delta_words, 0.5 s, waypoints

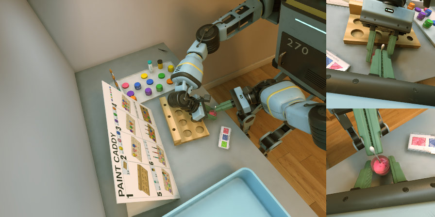R 177 663 443, 76 65 6, 7 1 -100, 35. L 195 625 445, -89 44 -8, -8 0 100, 1. Base. Camera 683, -7 80 59, 100 8 0

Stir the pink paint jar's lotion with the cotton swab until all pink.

R right 0 tipaway 0 close 4 L left 12 away 4 tipaway 0 close 1 B500500500
